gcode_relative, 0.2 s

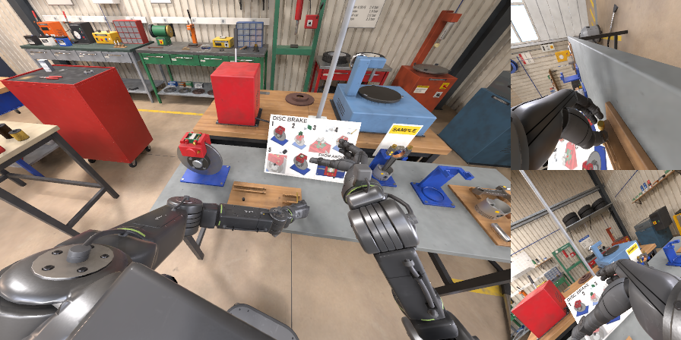R 489 -11 1192, 57 79 -23, 82 -56 9, 81, tips 13 -10 103, 18 89 104, 3 90 105, -11 90 102, -24 88 86. L 571 15 814, 81 20 -54, -24 97 0, 19, tips 13 -23 105, 20 -55 106, 6 -55 105, -9 -34 55, -18 -33 50. Base. Camera 128 31 1458, 64 27 -72, 38 -92 0

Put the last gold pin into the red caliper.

T2 G91 G1 X0.4 Y0.0 Z0.2 A0.0 B0.0 C0.0 S9.5
T2 M100 (thumb) 0.1 -2.3 0.0
T2 M100 (index) 0.0 3.1 0.1
T2 M100 (middle) 0.0 3.0 0.0
